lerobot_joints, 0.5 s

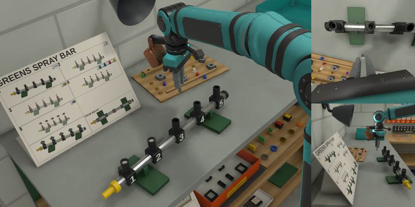R joints 2 2 102 0 76 -33, 672 -17 144, 1 0 -100, -53 85 -1, 15. Base. Camera -133 446 782, 72 -33 -61, -49 -87 -10
{"j1.pos": 1.5, "j2.pos": 1.7, "j3.pos": 101.7, "j4.pos": -0.3, "j5.pos": 76.1, "j6.pos": -33.2, "grip.pos": 13, "forward.pos": 0.0, "left.pos": 0.0, "turn_left.pos": 0.0}

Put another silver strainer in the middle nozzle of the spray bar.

{"j1.pos": -7.9, "j2.pos": -8.6, "j3.pos": 110.5, "j4.pos": 0.0, "j5.pos": 77.8, "j6.pos": -23.9, "grip.pos": 12, "forward.pos": -0.1, "left.pos": 0.1, "turn_left.pos": 0.0}
